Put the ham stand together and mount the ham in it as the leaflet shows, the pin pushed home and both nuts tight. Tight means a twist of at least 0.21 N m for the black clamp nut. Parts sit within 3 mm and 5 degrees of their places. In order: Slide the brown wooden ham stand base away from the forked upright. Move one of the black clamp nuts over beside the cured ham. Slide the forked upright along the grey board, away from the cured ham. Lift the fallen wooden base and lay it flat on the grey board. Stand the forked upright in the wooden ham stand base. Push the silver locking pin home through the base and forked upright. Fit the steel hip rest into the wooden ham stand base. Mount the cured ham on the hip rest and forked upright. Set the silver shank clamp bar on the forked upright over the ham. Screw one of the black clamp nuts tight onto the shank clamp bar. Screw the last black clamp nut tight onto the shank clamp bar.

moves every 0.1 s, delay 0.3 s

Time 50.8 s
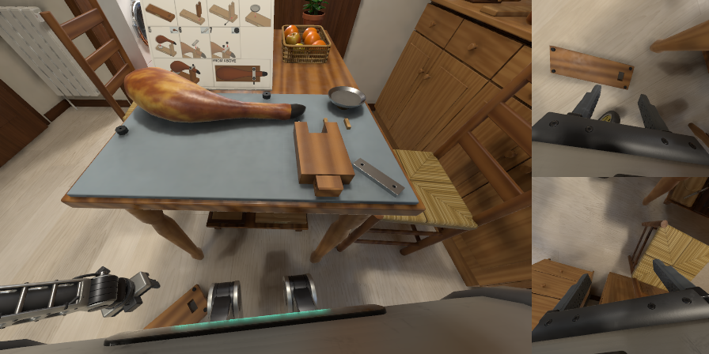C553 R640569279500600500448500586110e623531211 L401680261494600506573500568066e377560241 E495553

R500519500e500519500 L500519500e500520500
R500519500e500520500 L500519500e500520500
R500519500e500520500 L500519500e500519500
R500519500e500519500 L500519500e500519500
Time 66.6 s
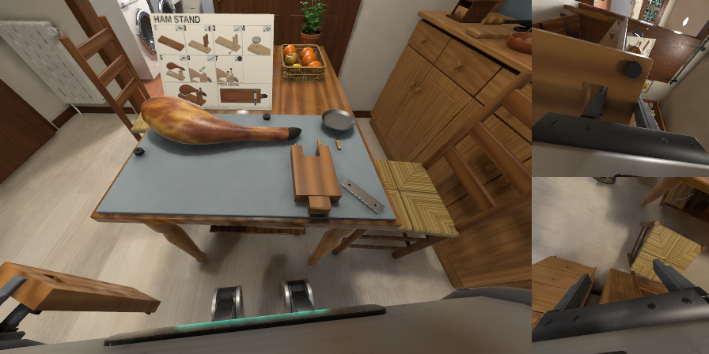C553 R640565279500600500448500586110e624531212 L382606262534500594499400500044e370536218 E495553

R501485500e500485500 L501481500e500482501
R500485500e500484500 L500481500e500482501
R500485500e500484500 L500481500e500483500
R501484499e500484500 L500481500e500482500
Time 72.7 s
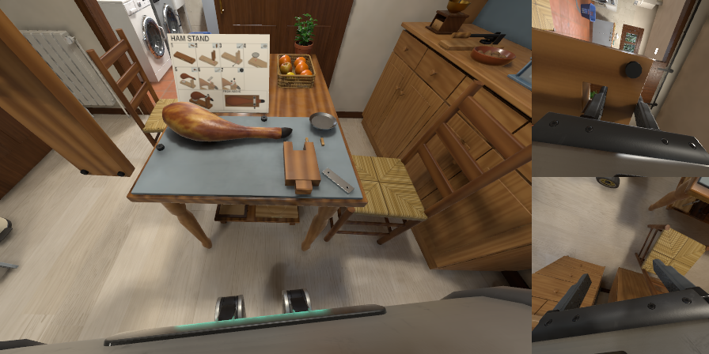C553 R640566279500600500448500586110e624530211 L379510343503499600504400499044e388480223 E495553

L508495518e502501517
L504494507501500502500e501501507
Le500501501
hold
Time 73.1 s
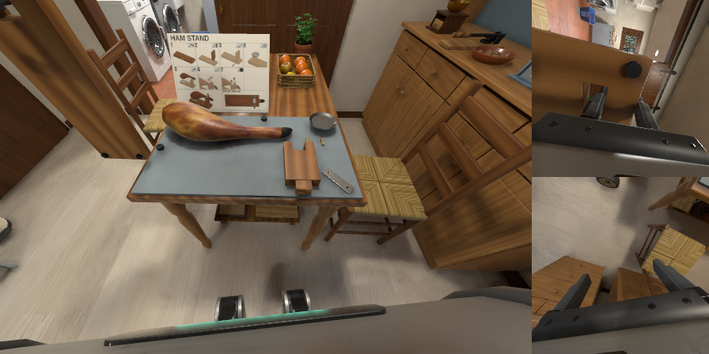C553 R640566279500600500448500586110e624530211 L384511361501500600505400500044e388481240 E495553

hold
hold
L501496499501500502500
L499494499501500501500
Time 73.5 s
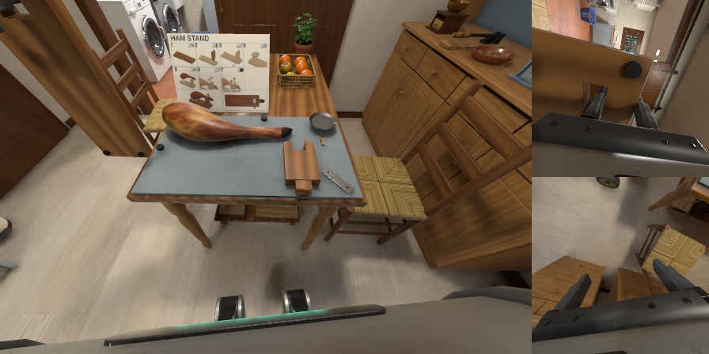C553 R640566279500600500448500586110e624530211 L385511363501500600506400500044e389481242 E495553

L494490499501500500500
L490486499502500498500
L491487499502500498500
L496491499
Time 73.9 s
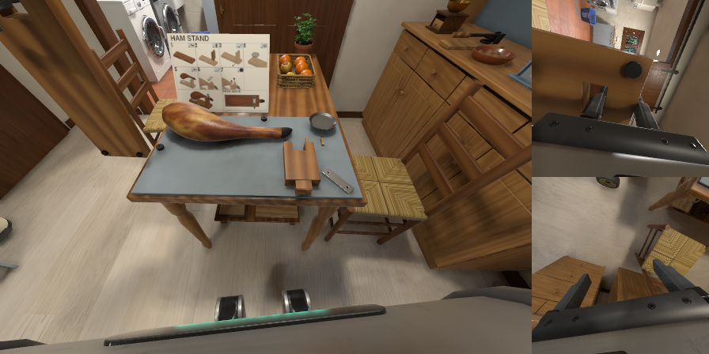C553 R640566279500600500448500586110e624530211 L384510363501501600506400501044e389481241 E495553

L500494499
hold
hold
hold
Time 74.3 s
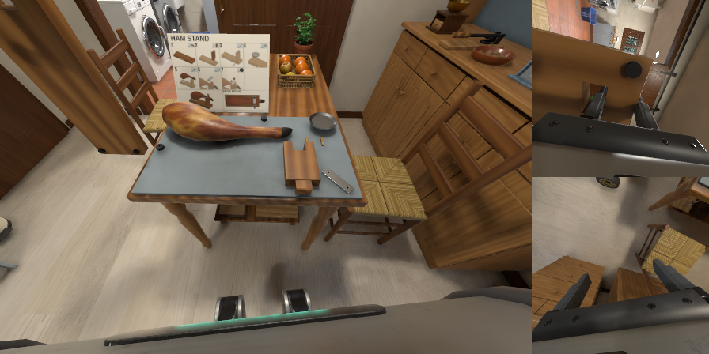C553 R640566279500600500448500586110e624530211 L381508363501500600503400500044e386484239 E495553

hold
L502494499
L503494498
L502494498
hold
L501495499
hold
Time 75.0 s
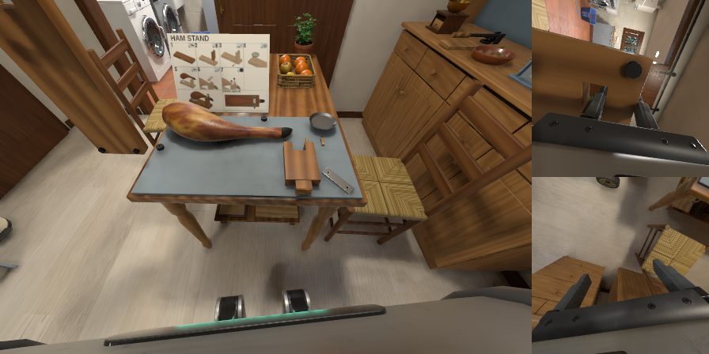C553 R640566279500600500448500586110e624530211 L381507363501500600503400500044e386484239 E495553

L502494497
L503493494
L506490488501502500500
L509485480501504499500
L510482475502504499500
